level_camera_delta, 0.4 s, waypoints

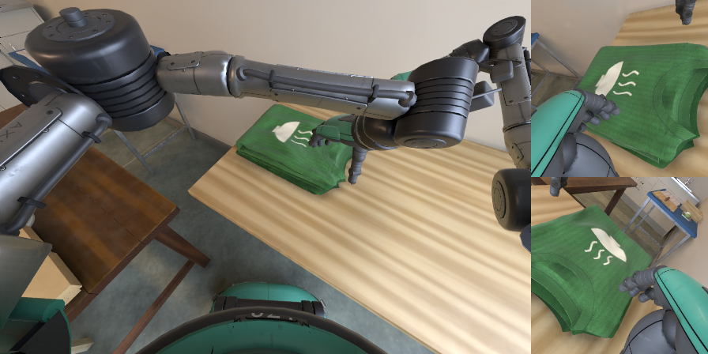R 338 310 438, -15 99 -2, -94 -14 31, 96, tips 15 -11 123, 21 102 125, 4 106 125, -13 105 122, -27 102 104. L 157 292 261, 8 100 3, 29 0 -96, 96, tips 15 11 123, 21 -102 125, 4 -105 125, -13 -105 122, -27 -97 106. Base. Head 3 46. Camera 1265, -1 81 58, 100 1 0

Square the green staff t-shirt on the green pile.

R506485483501505500500t500499500i500504500m500501500r500501500l499502498 L468481508500500501500t500501500i500497499m500499500r500499500l499493496 B500500500
